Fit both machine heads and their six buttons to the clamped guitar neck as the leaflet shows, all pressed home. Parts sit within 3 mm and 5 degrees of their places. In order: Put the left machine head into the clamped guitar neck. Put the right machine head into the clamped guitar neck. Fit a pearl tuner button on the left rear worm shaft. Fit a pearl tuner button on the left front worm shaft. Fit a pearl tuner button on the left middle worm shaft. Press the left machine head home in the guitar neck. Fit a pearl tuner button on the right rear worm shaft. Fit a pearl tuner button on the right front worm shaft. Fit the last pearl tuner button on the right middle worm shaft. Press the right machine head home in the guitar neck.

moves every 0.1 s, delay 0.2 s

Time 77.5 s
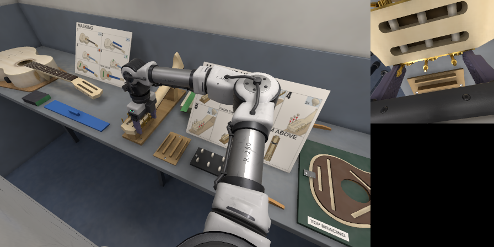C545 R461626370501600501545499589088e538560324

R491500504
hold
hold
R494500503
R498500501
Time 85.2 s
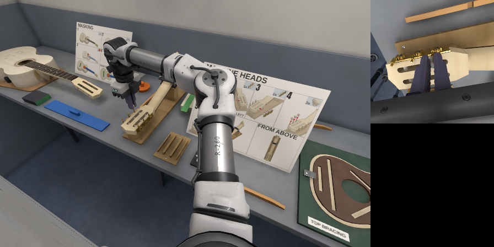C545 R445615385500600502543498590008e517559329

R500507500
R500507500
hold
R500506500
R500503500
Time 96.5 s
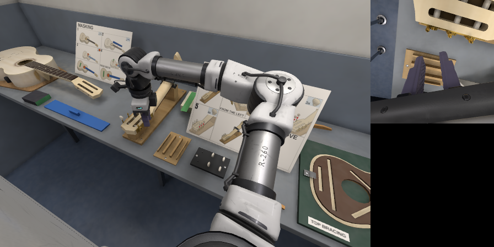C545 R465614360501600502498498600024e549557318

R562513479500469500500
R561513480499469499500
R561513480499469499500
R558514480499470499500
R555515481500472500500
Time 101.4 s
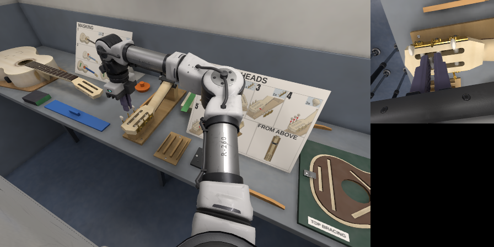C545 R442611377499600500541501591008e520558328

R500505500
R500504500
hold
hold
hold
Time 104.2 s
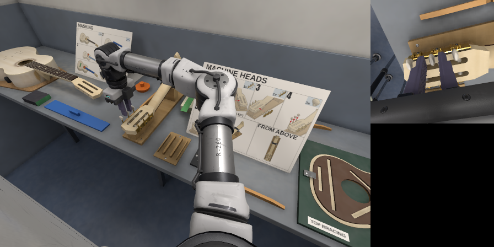C545 R441616378501600502545498589020e517561329

R489500505
R485501507
R486502507
R491505505501500500500
R495509504503500499500
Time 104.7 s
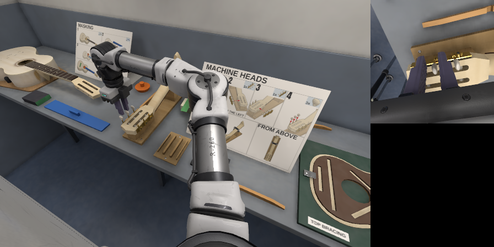C545 R436616380501600501545499589020e513561329

R499512503504500499540
R500512502504500499540
R501512502503500498540
R500511502503500498540
R500510502503500499540
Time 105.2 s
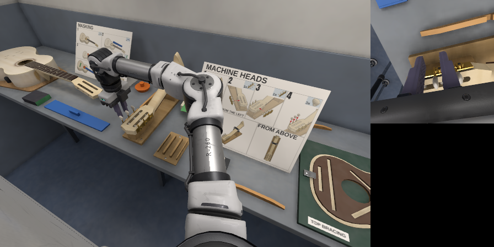C545 R435621382502600506545493589030e510563330

R502508501502500500540
R502505500501500500539
hold
hold
R501500500
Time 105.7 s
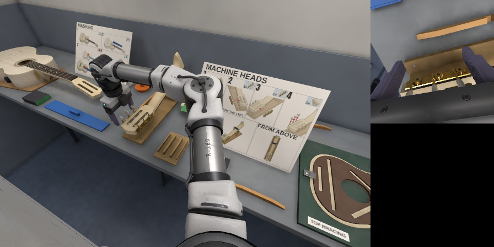C545 R435625382504599510545490589089e510564330

R504501499501500500500
R508502497
R511502495501500499500
R510501495
R507500497
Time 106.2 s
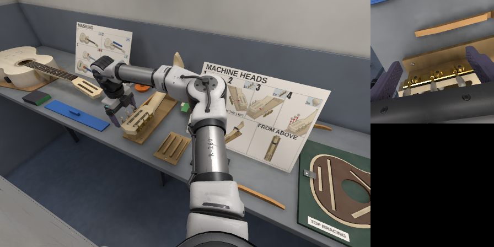C545 R437626382504599511545489589099e513564330

R504500498
hold
hold
R500500500500500500482
hold
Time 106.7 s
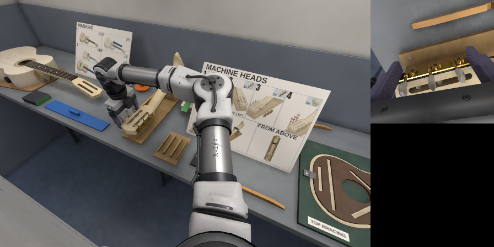C545 R440626380505599511544488589099e516563329

hold
hold
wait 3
R499500500
R498500501
R497500501
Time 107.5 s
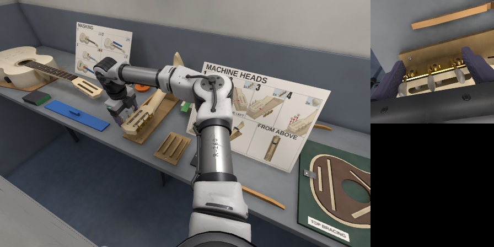C545 R440626380505599511544488589088e516563329

R497500501
hold
hold
hold
R502500498
R505500497500500500510
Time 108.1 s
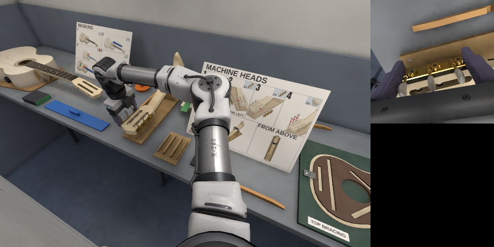C545 R439626381505599511544488589088e515563330

R506500496500500500509
R505500497
R506500497499500500500
R507499497
R508500497
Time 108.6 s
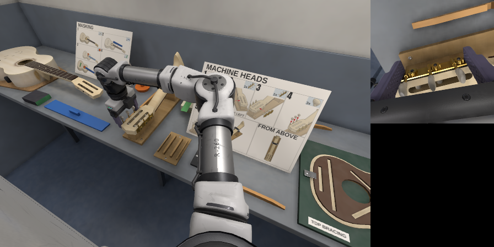C545 R440626380504599512544488589097e517563329

R509500496
R509500496
hold
R505500498
R502500500
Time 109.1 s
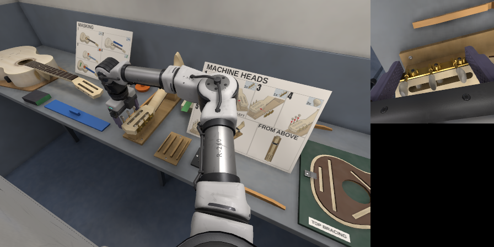C545 R441626379503599512544488589097e519563329

R499500501
R497500503
R496500503
hold
R499500501
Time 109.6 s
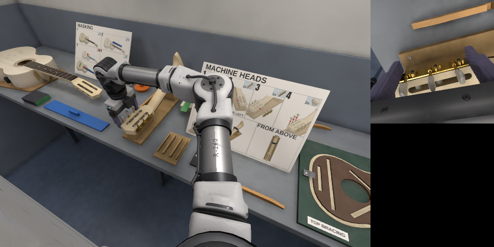C545 R439626380504599511544488589097e516563330

hold
hold
hold
R499488500500500500509
R499475500
R501461499500498500500
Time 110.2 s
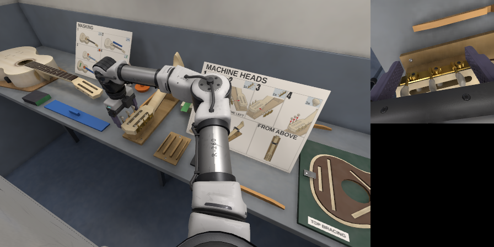C545 R439626381504599511544488589097e515563330

R506457496499495500500
R523467487498486499500
R541484476498477498500
R553500469498472499500
R556509466497470499500
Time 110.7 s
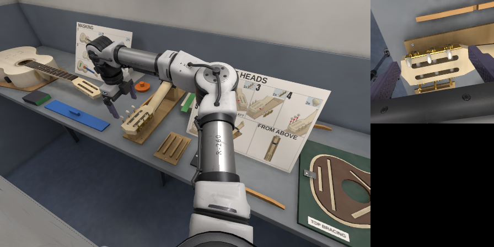C545 R442610378504599510536489593106e519555327

R557514465496470499500
R557515465497470499500
R557515465497469499500
R557515465497469499470
R556515465497469499500
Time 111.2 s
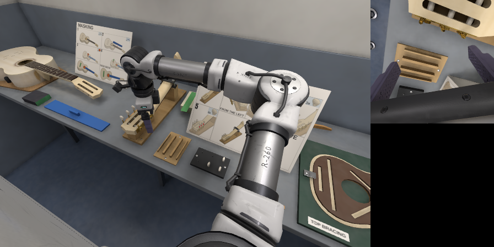C545 R470614361503600507485493599106e550556317

R556515466497470499460
R556516465497470499460
R556516465497470500460e544521448
R553516467497471500460e540523446
R548517471498474500460e531521449
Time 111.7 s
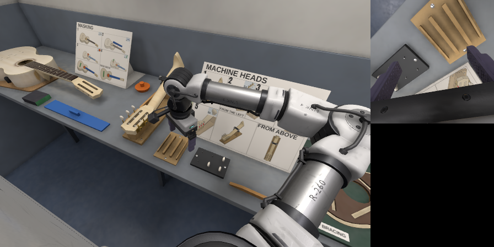C545 R499621343502600504436498577095e577563296

R535518479499481500460e521515460
R522517486499488500500
R510514493499494499500
R504509498
R500505500
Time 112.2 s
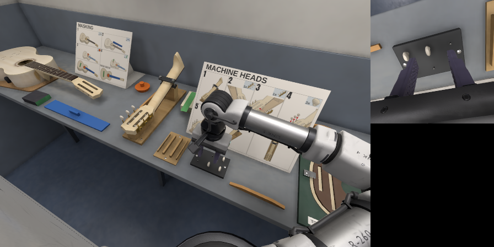C545 R520630330500600501411500546039e591572273

R500503501
R500502500
hold
R500500500
hold
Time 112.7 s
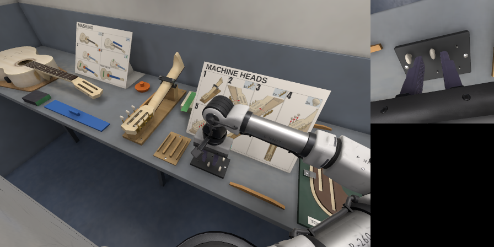C545 R521633329501600501410501544026e591573272

R500501500500500500495
R499506500
R499512500500500501491
R499515500
R500514500500500500500
R500509499
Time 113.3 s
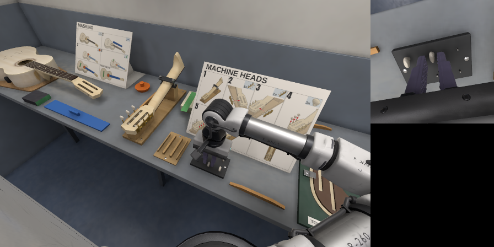C545 R521636329500600501410500544017e591574273

hold
R500500500
R500500500500500500483
hold
R500500500
hold
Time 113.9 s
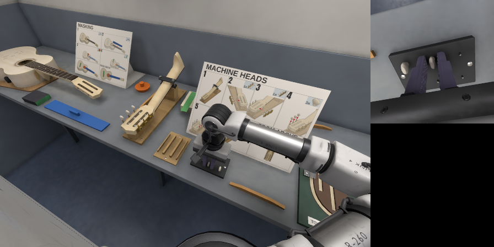C545 R521639329501600501410500544017e591576273

hold
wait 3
R498490502500502500500
R494480506500505500500
R482475515500514500500
R470476524499523500500
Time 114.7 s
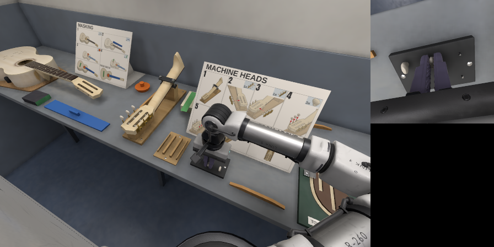C545 R521638329501600500411501545008e591576273

R460478531500530500500
R456480535500534500500
R454481536500535500500
R453481537500536501500
R453482537501536501500
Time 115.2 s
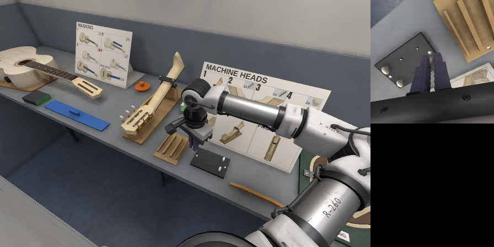C545 R507627340501600500432500573008e580567292

R454483537501536500500
R454483537501536500500
R454483537500536500500e451491531
R456485535500534500500
R461489532501531500500
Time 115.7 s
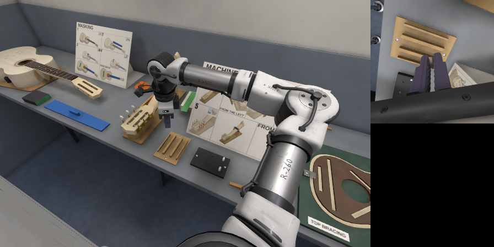C545 R481616362501600501496499600008e557559313

R470497524501524500500
R481505516501516500500
R491508509
R498507503
R500505500500500500500
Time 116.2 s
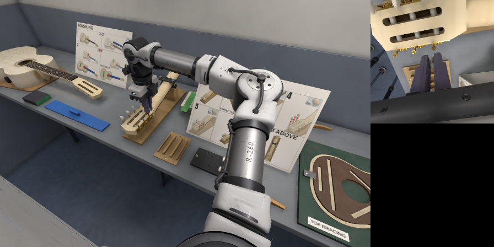C545 R463612376500600501543499590008e537558323

R501504500
hold
hold
R500500500
hold
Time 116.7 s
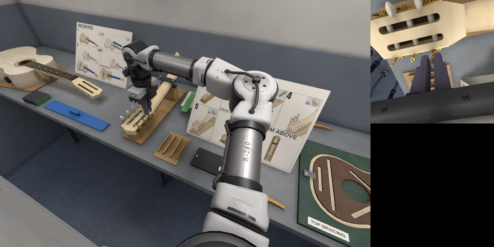C545 R462615377500600501544499590008e536559324

hold
R500502500
R500504500
R500505500
R500505500
R500507500
R500508500
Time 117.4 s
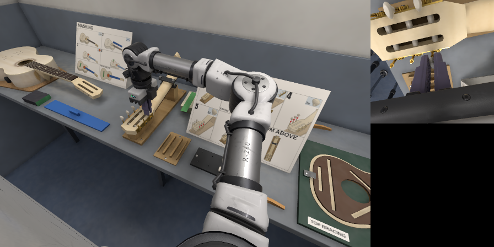C545 R462616377500600501544499590008e536559324

R500508500
R499507500
R499507500
R499506500
R499503500
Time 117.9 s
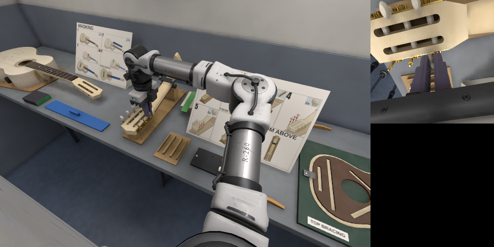C545 R462618377500600502544498590008e536561325

R500500500
R500497500
R500496500
R499496500
hold
hold
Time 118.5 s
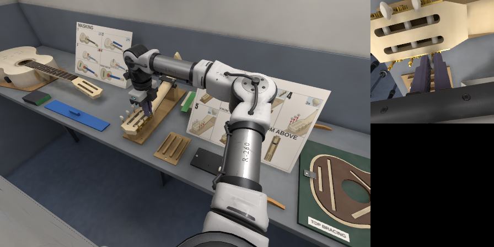C545 R462618377500600501544499590008e537560324

hold
R500496500500501500512
hold
hold
hold
hold
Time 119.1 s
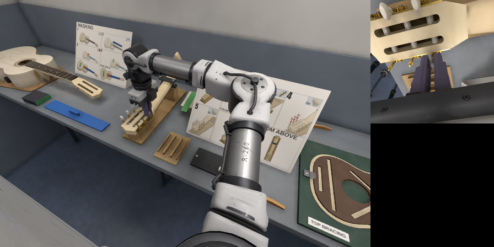C545 R462618377501600501545499589008e536560324

hold
R501496500500499500504
R503485498500498500500
R515481491500491500500
R534488481500479501500
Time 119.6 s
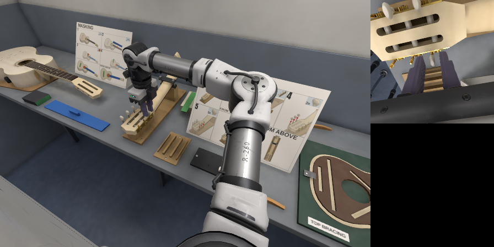C545 R462616377501600501545499590024e536559324

R550501473500470501500
R556509469500466500500
R557513467500464500503
R557515467500464500500
R558515467499464500500
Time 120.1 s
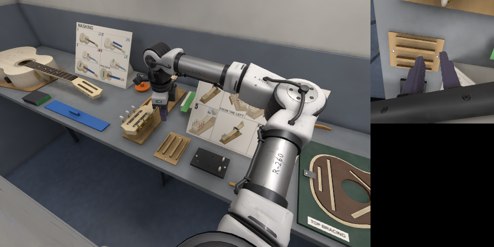C545 R483614365500600502502498600024e555558315

R558515466499464499500
R559515466499464499500
R558516467500464500500
R556516468500465500500
R553517470499467500500
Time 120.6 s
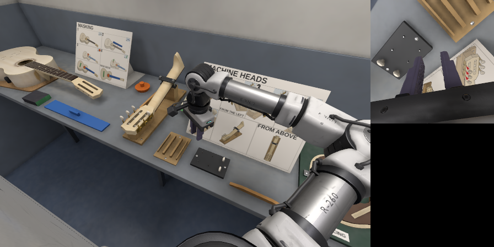C545 R513621348501600501442500581027e580566292

R543517475499473499500
R529518483499482499500
R516516491500490499500
R507511497500496500500
R502506499
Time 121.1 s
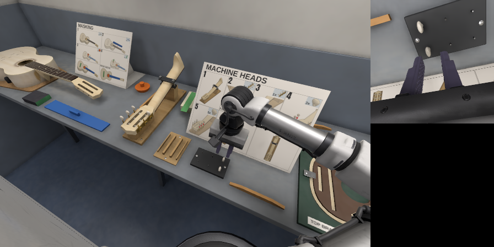C545 R534630335501600500411500546027e593574267

R500504500
R499503500
hold
R500500500
hold
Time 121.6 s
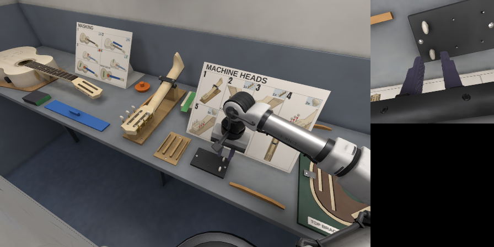C545 R535633335501600501410500545027e594576265

hold
R500506500500500500495e499507502
R500512500500499500491
R500516500
R500515500
R500509500
hold
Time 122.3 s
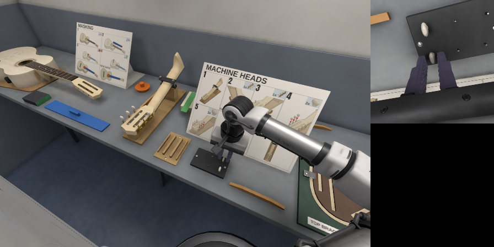C545 R535637335501600500410500544018e594579265

hold
R500500500500500500483
hold
hold
hold
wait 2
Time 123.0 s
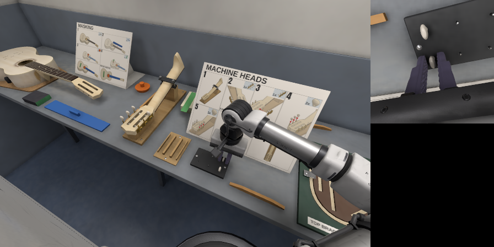C545 R535640335501600501410500544009e594580265

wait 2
R496489501500502500500
R489479503500506500500
R472473508500515500500
R457475514500524500500
R445478518500531500500
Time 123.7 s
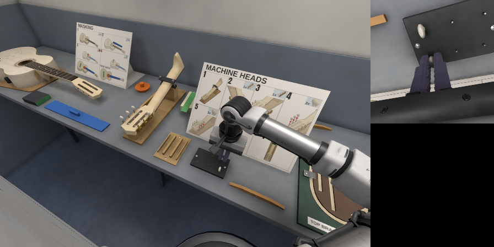C545 R533636335501600501412500547008e593578267

R440481520500534500500
R438482520500535500500
R437482520500535500500
R437482520500535500500
R437482520501536500500
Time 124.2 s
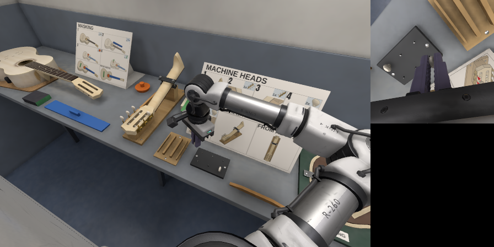C545 R506624344502600500448500585008e580569293

R438483520501536500500
R439483520501535500500
R441485519501533500500
R445489517501531500500
R457497513501524500500
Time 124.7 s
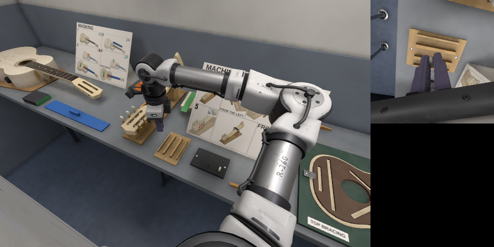C545 R474615355502600500508499600008e555559315

R472504509501516500500
R487507505501508500500
R496506502
R500505501500501501500
R500504500
